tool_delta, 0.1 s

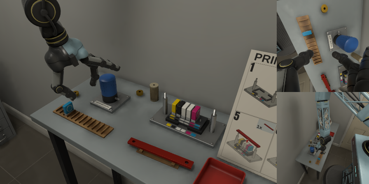R -206 412 652, 15 97 17, 77 -22 60, 55, tips 0 -40 176, 30 122 159, 0 38 178, -30 125 157. Camera 536, -3 56 83, 100 6 0

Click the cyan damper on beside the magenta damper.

R536467508506501474501t500500500i500503497m500500500r500500500
